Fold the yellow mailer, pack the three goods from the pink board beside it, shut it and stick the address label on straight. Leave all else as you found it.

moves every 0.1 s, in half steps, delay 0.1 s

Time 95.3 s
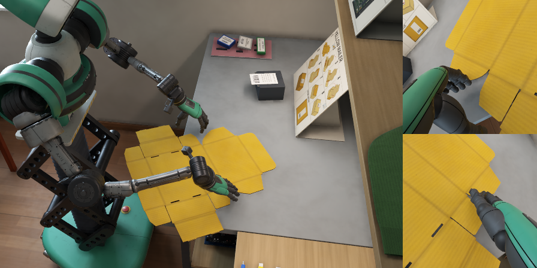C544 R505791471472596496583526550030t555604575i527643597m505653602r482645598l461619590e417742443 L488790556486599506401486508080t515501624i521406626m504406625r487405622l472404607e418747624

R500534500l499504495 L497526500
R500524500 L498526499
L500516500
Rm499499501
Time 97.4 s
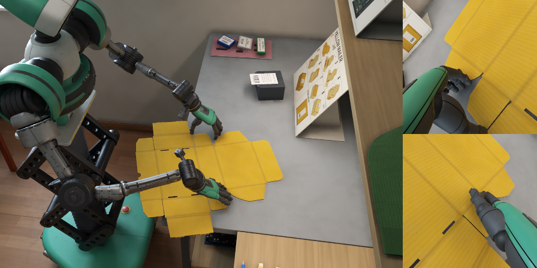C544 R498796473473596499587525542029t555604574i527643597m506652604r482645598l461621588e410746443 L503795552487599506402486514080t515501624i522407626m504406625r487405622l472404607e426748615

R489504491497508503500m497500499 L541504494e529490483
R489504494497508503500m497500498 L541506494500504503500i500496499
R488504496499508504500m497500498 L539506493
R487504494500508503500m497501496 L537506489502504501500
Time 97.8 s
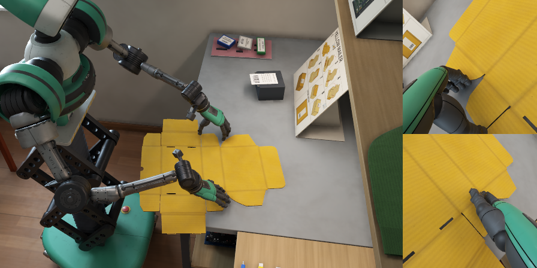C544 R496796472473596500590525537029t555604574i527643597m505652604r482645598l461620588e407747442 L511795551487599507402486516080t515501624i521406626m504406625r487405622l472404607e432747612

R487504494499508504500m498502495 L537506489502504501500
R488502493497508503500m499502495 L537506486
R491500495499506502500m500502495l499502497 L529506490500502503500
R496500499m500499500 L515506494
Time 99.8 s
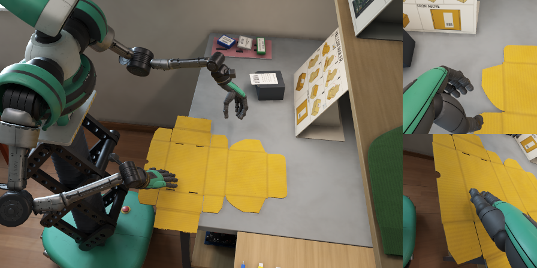C544 R451793479486599501565509575030t555604574i527643597m505655601r482645597l461621588e367742427 L531772556486582445414462465051t515485624i521420625m504418625r487418622l473416609e439745605

R436526528495492493500 L531498512460430509500e483520479
R461526520493500497500 L531504509463430508500e482520475
R477528515493504499500 L531508507462426506500
R484532513494506501500 L532508505461422504500e479520465
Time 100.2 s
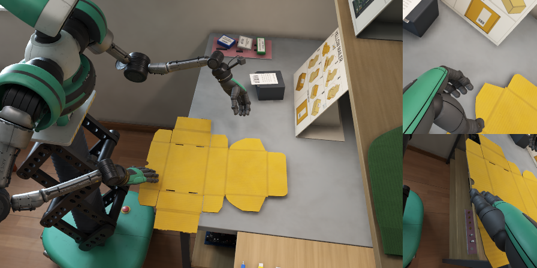C544 R437798485492600496560508579029t555604574i527643597m505653602r482645597l460621588e356738426 L539770558515561422441442443054t515488624i521419625m504418625r487418622l473416609e435748600

R488536508496506499500 L529510503461426504500e485514477
R489538507496506499500m500499502 L526512500461438504500e492506494
R495526503m500499502 L517530495458464507500e494504498
L509546495460488509500e496500505
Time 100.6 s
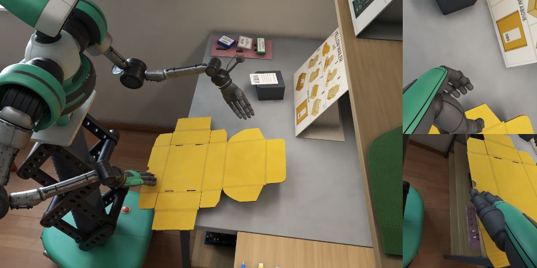C544 R435805487493599493563510577030t555604574i527643597m505654600r482645597l460621588e353740430 L546771558551541425474424441054t515488624i521419625m504418625r487418622l473416609e432751595

R500502500497500500500 L504536495472498506500e499500507
hold
Rl500499501 L498500499
Rl500502497
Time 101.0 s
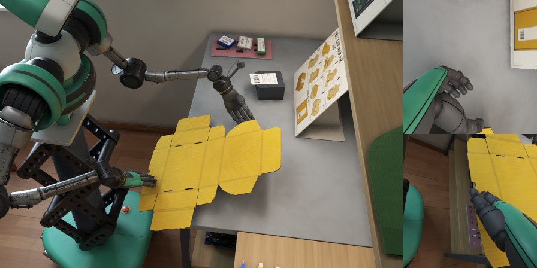C544 R434806487493599492564511576030t555604574i527643597m504654602r482645597l460621588e353740431 L548777557555528421481413455054t515488624i521419625m504418625r487418622l473416609e432751596

hold
Rm500499502
hold
Rm500499501r500499501 L499502502
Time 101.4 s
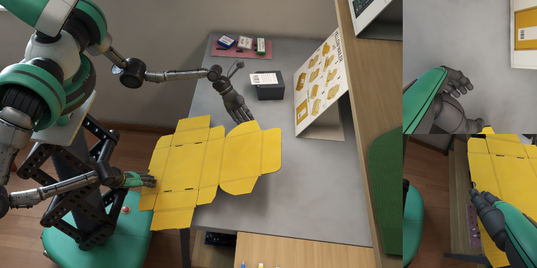C544 R434806487493599492564511576030t555604574i527643597m504654602r482645597l461620588e353740431 L547777557555528421481413455054t515488624i521419625m504418625r487418622l473416609e432751596

hold
hold
Rm500501499
Rr500501500
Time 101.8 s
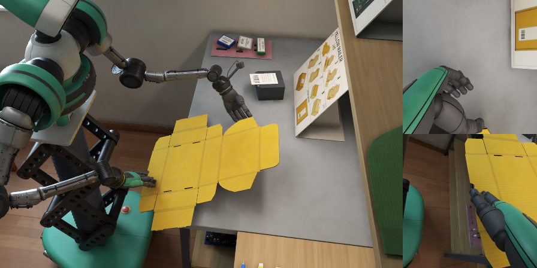C544 R434806487493599492564511576028t555604574i527643597m504651606r482644598l461621588e353740431 L547777557554528421480413455054t515488624i521419625m504418625r487418622l473416609e432752596

Rm500502497
Rm500501497 L489490488499504502500t500495500i500505500m500505500r500505500l500506500
Rm500501497 L469474468496508505500
Rm499502496 L464470443492512507500t500495500i500505500m500505500r500505500l500506500e493504499
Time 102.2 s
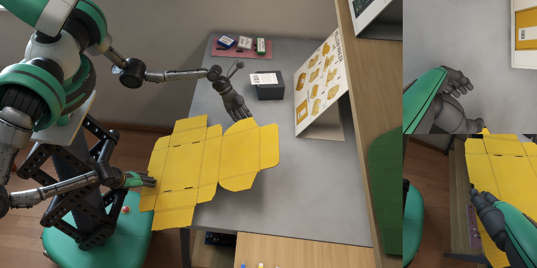C544 R434806487493599492564511576029t555604574i527643597m505651605r482645598l461621588e353740431 L547777557554528421480413456052t515487624i521420625m504419625r487419622l473417609e431752596

Rm499503495 L475480423489514507500t499496500i500505500m500505500r500505500l500506500e508494499
R501500498m499503494 L490494433489512507500t499496500i500505500m500505500r500505500l500506500e515490497
Rm499504493 L499500463t499496500i500505500m500505500r500505500l500506500
R503484497499498502500m499504493 Lt500496500i500505500m500505500r500505500l500505500
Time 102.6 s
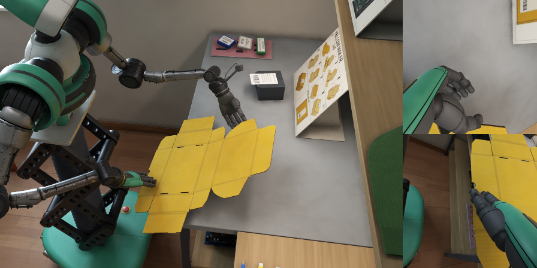C544 R434806487493599491564511576029t555604574i527643597m505653604r482645598l461621588e353740431 L541773544546526415481409462039t515480624i521427625m504426625r487426622l473426609e432751596

R505456491499492502500m500501498r500497503 L500500500t500496500i500505500m500505500r500505500l500505500
R507442488497490503500m500498503r500499500 Lt500496500i500505500m500505500r500505500l500505500
R506450489496494502500r500498502 Lt500495500i500505500m500505500r500505500l500505500
R520466501497506503500m500498504r499501498l500499501 Lt500495500i500505500m500505500r500505500l500505500
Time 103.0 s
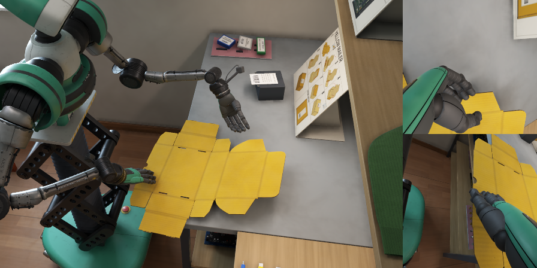C544 R435799486492599490560512579030t555604574i527643597m504655599r483644599l461621588e355738427 L541773543545525414481409463028t515476625i521433625m504433625r487432622l473432609e432751595

R549478516497522503500m500500501l499502497e532548536 Lt500495500i500505500m500505500r500505500l500505500
R586488530497540503500e559578570 Lt500495500i500505500m500505500r500505500l500505500
R619492544496556505500e587590596 Lt499495500i500505500m500505500r500505500l500505500
R625492549496556502500e598576599 Lt499495500i500505500m500505500r500505500l500505500
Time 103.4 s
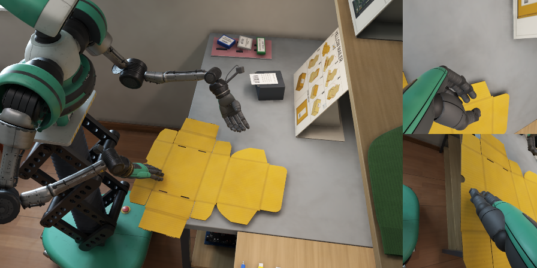C544 R444794488489599490570515570030t555604574i527643597m504653602r482644597l461620589e362746433 L541773542545525414481409463016t516470625i521439625m504439625r487439622l473439609e432751595

R606492544497546500500 Lt500495500i500505500m500505500r500505500l500505500
R567502528498530499500 L500506500501502496500t500495500i500506500m500505500r500506500l500505500
R530514511 L497514497505502491500t500495500i500506500m500505500r500506500
R507530501 L495526496506502489500t500495500m500505500
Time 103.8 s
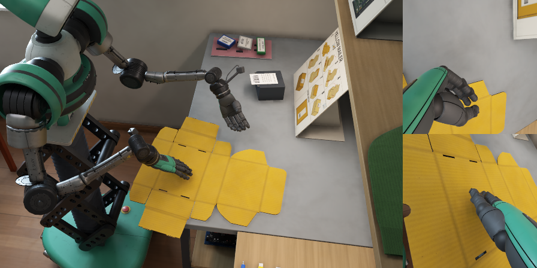C544 R465793496484598492588518543030t555604574i527643597m504653602r482645597l460621588e379757450 L541773543545525414480409463003t515463625i521445626m504445626r487445622l473445609e432751595

R498542499501500498500 L497528495506504487500i500502499m500501499
R498538499 L496512499511518483500t501494498i500504498m500502499
R498524499 L489482504519542479500t501491497i500505498m500502499e504494524
L482458506524558473500t500495498i500504499m500502500
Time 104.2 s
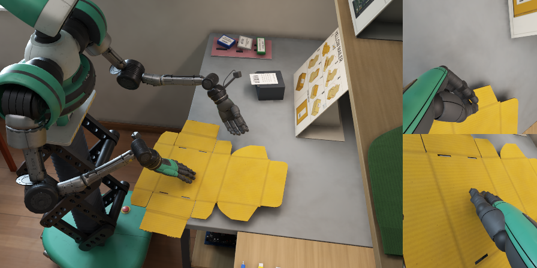C544 R466799496486599494589516542031t555604574i527643597m504657597r482645597l460621588e378758451 L540778542543525413470413460000t515459625i521449625m504449625r487449622l473447609e430753596

L472452506525562469500
R498510499497500507500m500495506 L462454506523558468500
Rm500494507r501500501 L453456504522552463500i499503499
Rl500499501 L441458504521546455500
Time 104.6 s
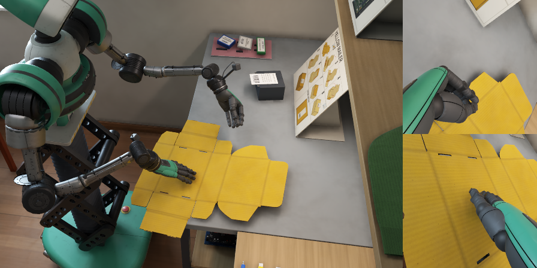C544 R466800496488599494590514542032t555604574i527643597m504657597r482645597l460621588e376758450 L533769543513535407438430465000t515459624i522449626m504450625r487449622l473447609e431750605

Rl500502497 L427460505524538445500
R498512496498496506500m500494508 L414462505529532439500t501496499
R502516488500488503500m500493508 L404466505533526437500
R504518483503482500500m500492509r500500499 L401476502538522440500
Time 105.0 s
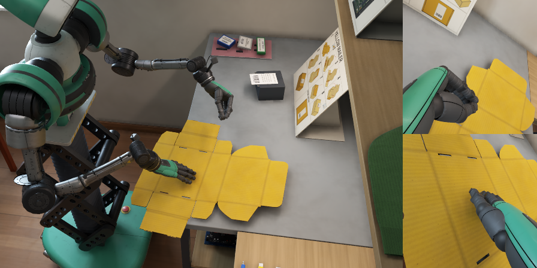C544 R466800496489599494590513543032t555604574i527643597m504657597r483645598l461620589e376758450 L518761544503548412410463477000t515459624i521449626m504450625r487449622l473447609e419751616

R503520480504480498500m500491511 L402490501544516445500
R503520480504480498500m501492510r499500500 L404506498552514452500
R505520481504480498500m501490511 L404518498561510456500
R506520479504480498500m501489511r500500501 L407528497558506460500
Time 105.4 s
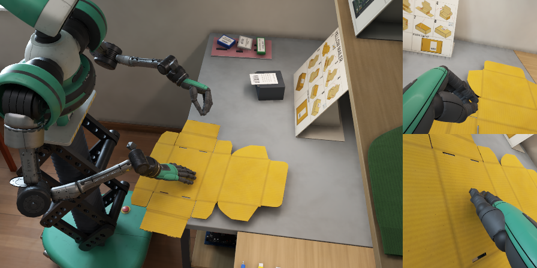C544 R468802493496600497584505554031t555604574i527643597m504656599r482645597l461621588e375755445 L499760546516569429401507485000t515459624i521449626m504450625r487449622l473447609e401750626

R508520481503480497500m501489511 L410538500546504462500
R505518484501484498500m501489511 L415554501533504465500
R500514490r500501498 L418570503523506468500
R497512495498496506500m500489511 L435564501516506474500
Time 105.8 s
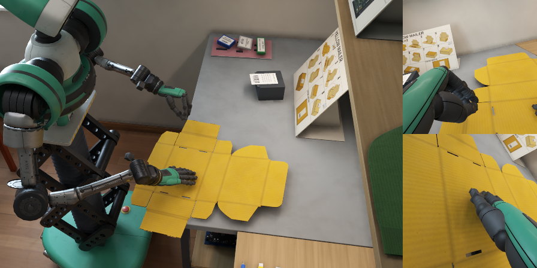C544 R470804491502600501576497564030t555604574i527643597m504655600r482645598l461621588e375753440 L481767547535582454407537495000t515459624i521449626m504450625r487449622l473447609e379749626

R495510496m500489512 L464538500507504488500
Rr500501499 L511492499496500505500
Rm501489512 L557450499485496522500e600514542
Rm501488513r500501498 L587428498479492532500e647520541
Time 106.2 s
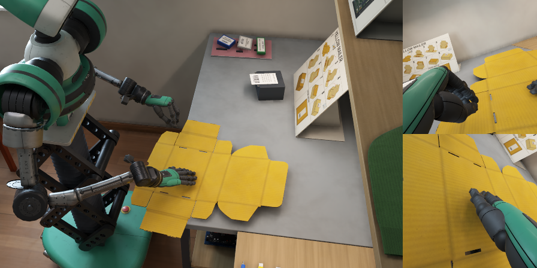C544 R470804490503600502575497566031t555604574i527643597m504655600r482645598l461621588e375753440 L474775548543580458412547499000t515459624i521449626m504450625r487449622l473447609e366747622

Rm501487513r500502497 L601434496479492539500e657522518
Rm501488513 L608450497478492544500e654518490
Rm501487513r500502498 L616462496476490545500e649512471
Rm501488512l500499501 L620474494476488545500
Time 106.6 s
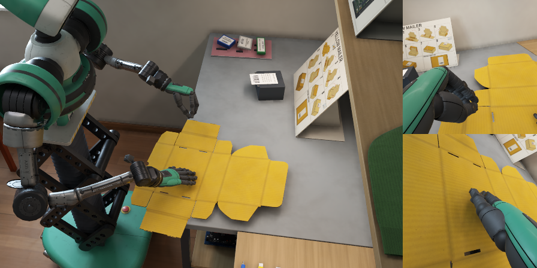C544 R470804490503600502575496566030t555604574i527643597m504654601r482644598l461621588e375752440 L492763547524582448403522490000t515459624i521449626m504450625r487449622l473447609e396751626

Rm500487513r500502497l499502497 L620490494475488547500
L617508494478486549500
Rr500499500 L617526494481484552500
Rr500499502 L592530494486486543500
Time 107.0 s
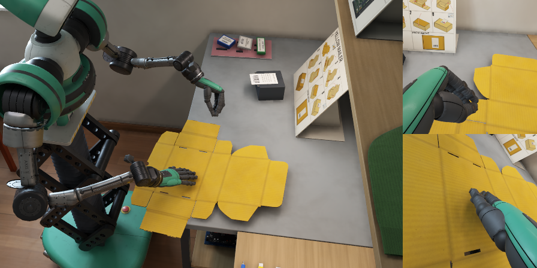C544 R470804490503600502575496566030t555604574i527643597m504654601r482646596l461620589e375752440 L515760545501577436403487482000t515459624i521449626m504450625r487449622l473447609e423750615

L549518496
Rm500487512 L513506500499496504500
Rr500500499 L500500500
Rr500499500
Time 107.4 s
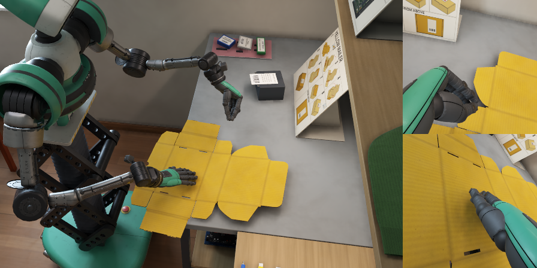C544 R471804490503600502575496566030t555604574i527643597m505654601r482645597l460621588e375752440 L526764543490573432408467478000t515459624i521449626m504450625r487449622l473447609e434747607

R495508496m501487512 L503502503499496502500
R493494499497502503500 L520504523490482510500t500504500i500495501m500492501r499492501l498493502
R487478500497506500500m501487513 L536504544478468518500t500518501i501482501m500483502r499480501l498484502
R463470498495506503500m500487511 L545504552471460520500t501523501i501473500m500475501r500476501l499475501
